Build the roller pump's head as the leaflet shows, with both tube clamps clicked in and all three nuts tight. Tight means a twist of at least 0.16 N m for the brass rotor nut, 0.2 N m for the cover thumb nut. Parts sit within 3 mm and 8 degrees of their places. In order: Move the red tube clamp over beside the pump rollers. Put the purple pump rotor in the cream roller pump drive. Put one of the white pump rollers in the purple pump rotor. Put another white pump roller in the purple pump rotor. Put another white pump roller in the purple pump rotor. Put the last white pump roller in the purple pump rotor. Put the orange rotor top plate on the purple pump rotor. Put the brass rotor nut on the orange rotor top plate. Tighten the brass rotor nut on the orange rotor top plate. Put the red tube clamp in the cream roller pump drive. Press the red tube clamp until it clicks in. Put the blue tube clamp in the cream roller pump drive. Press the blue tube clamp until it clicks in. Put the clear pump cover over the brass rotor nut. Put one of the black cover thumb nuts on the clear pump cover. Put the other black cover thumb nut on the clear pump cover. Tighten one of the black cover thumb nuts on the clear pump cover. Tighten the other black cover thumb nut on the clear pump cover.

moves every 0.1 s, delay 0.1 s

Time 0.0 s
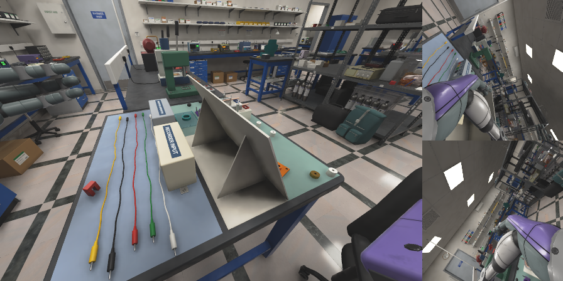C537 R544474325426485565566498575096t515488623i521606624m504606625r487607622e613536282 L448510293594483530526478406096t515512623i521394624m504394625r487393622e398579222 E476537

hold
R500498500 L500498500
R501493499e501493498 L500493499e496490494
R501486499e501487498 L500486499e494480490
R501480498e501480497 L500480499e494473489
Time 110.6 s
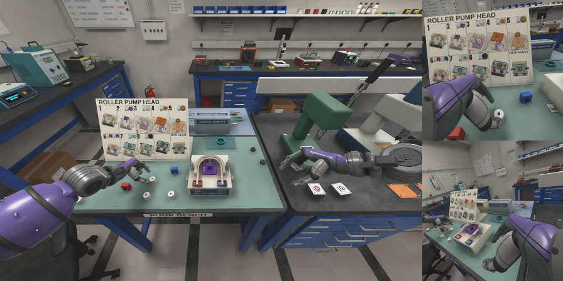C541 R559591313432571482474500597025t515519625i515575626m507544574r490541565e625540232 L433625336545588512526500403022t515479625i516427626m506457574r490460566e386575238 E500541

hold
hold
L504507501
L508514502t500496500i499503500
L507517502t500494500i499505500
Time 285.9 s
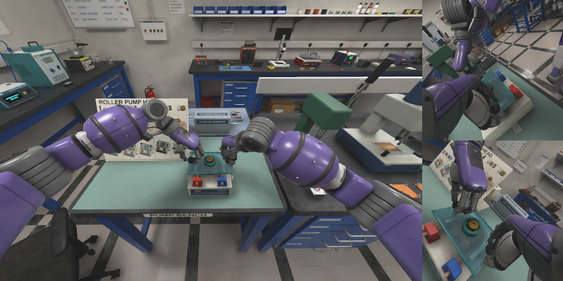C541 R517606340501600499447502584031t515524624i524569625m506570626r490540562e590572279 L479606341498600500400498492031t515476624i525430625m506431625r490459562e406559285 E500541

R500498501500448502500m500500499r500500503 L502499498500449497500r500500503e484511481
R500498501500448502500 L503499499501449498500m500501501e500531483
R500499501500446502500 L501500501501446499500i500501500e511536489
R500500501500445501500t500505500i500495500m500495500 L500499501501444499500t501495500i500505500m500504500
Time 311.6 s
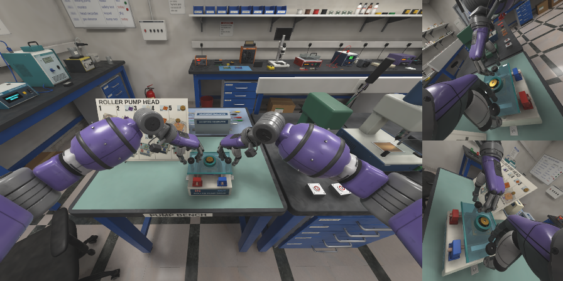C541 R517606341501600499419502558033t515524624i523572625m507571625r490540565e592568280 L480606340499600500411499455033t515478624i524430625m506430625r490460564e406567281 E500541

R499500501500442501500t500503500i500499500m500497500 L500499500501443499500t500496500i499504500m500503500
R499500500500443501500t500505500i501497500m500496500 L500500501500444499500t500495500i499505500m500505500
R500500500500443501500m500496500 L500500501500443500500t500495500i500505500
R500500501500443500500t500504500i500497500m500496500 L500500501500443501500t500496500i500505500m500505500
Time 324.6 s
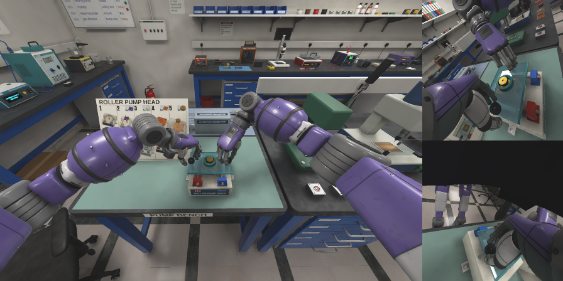C541 R517606341499600499420499440020t515529624i524563625m506563625r490540566e570558296 L480606341500600501429500429035t515478624i524429626m507428625r490459566e406571278 E500541

R500500500500529500500t505524492i498487496m499488495r500500497
R500499500500528500500t507525490i498487495m499487494r500500497
R500499502500529501500t507526490
R500500502500529500500m499486493r500500497
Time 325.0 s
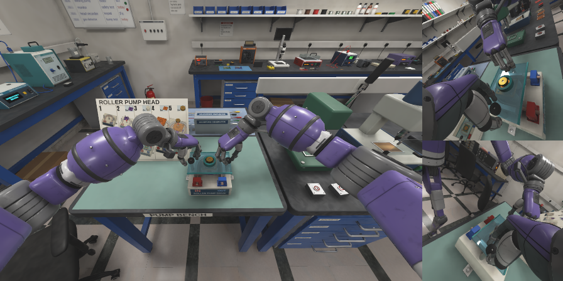C541 R517606341500600499403499476016t512531623i524560625m506564625r490540562e581562291 L480606341500600501429500429035t515478624i524429626m507428625r490459566e406571278 E500541

R500499502501529500500t508526490m499485493r500501497e521500487
R500499502500529500500
R500499502500529500500t511525490r500501497
R500499502500529500500
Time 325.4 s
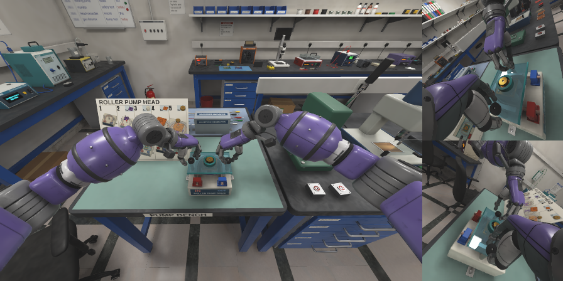C541 R517606341499600499401499517014t510532623i525559625m506564625r490541558e589563285 L480606341500600501429500429035t515478624i524429626m507428625r490459566e406571278 E500541

R500499502501529500500
R500499503501530500500t513525490r500501499
R501499503500529500500
R501499503500522500500
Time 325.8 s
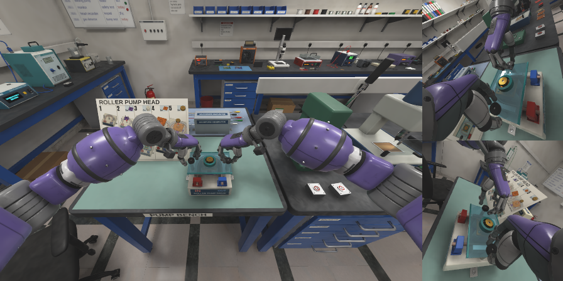C541 R517606341499600499419500558014t510532623i525559624m506564625r490542556e594564281 L480606341500600501429500429035t515478624i524429626m507428625r490459566e406571278 E500541

R501499503501515499500t515525490i496489496r500501500
R501499503501511499500
R502499503500511500500e500499501
R502499504500511500500t517526490m499484493
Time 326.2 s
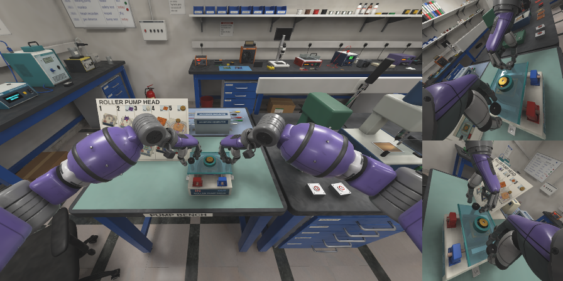C541 R516606340499600499431500572014t509532623i525558624m506564625r490543556e595565280 L480606341500600501429500429035t515478624i524429626m507428625r490459566e406571278 E500541

R500500501500496500500
hold
Rt518527489
hold
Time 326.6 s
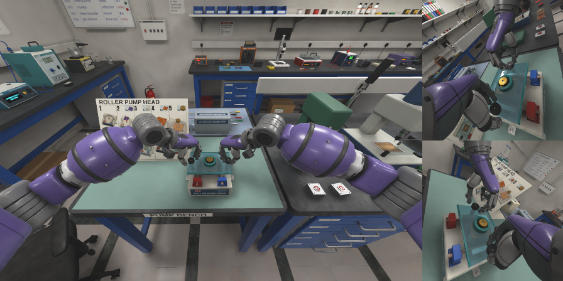C541 R516606340498600499430499572015t511531623i524558625m505564625r490543556e595564280 L480606341500600501429500429035t515478624i524429626m507428625r490459566e406571278 E500541

hold
Rt509514496i498494498m501492497
Rt499500500i500499500m500499500
Rt500499500i500501500m500501500
Rt501499500i500502500m499501500
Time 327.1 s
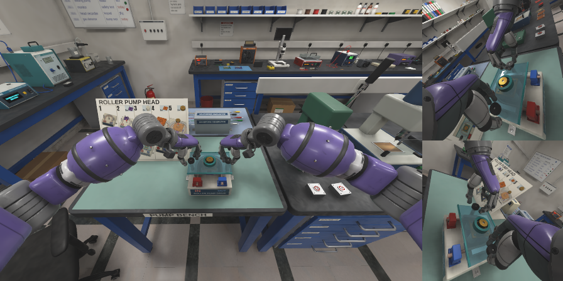C541 R516606340498600499430499572017t509530623i525559625m505565625r490543556e595564280 L480606341500600501429500429035t515478624i524429626m507428625r490459566e406571278 E500541

Rt502499500i500503500m500502500
Rt502498500i500503500m500503500
Rt503493500i500511500m500507500r500498504
Rt504492501i499512500m501505500r500499505
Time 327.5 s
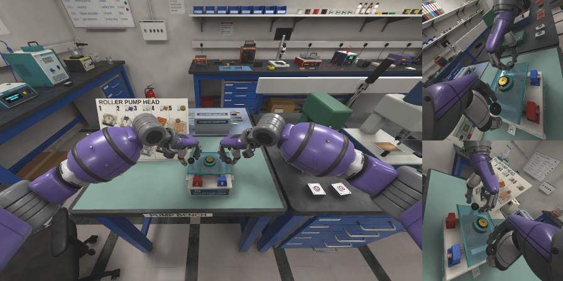C541 R516606340498600499431500572022t511528623i525563625m505567625r490543556e595564280 L480606341500600501429500429035t515478624i524429626m507428625r490459566e406571278 E500541

Rt503495501i499509500r500499505
Rt502499501i499502500r500499505
Rm501500500r500499505
Rt501501500r500499504
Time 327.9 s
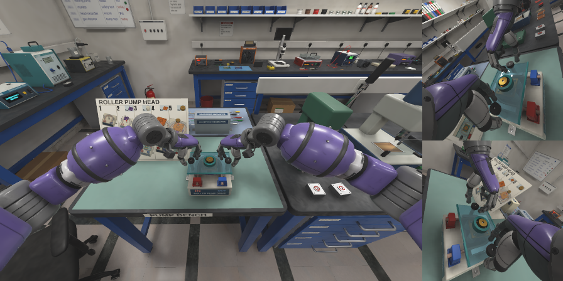C541 R516606340498600499431500572035t514522625i524572625m506572625r490541563e595564280 L480606341500600501429500429035t515478624i524429626m507428625r490459566e406571278 E500541

hold
hold
R501489499 L499488500
R502478498500501500500t500497500i500503500m500503500 L498477498t500503500i500496500m500497500
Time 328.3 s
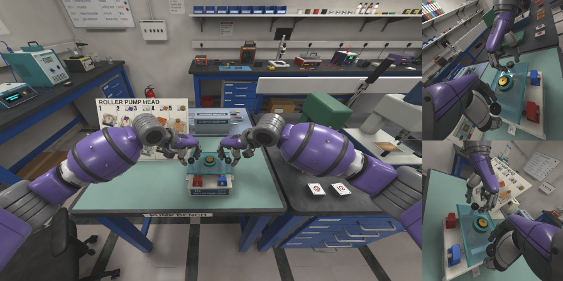C541 R516606340498600499431500572034t515522624i524572625m506572625r490541566e595564280 L480606341500600500429500429035t515478624i524429626m507428625r490459566e406571278 E500541

R508472495499503503500t500496500 L491471495498498497500
R516476490496504506500m500503500 L484476490496495493500i500497500
R523483487494507510500 L478484486494492489500
R527490484493509512500 L473491483492491487500
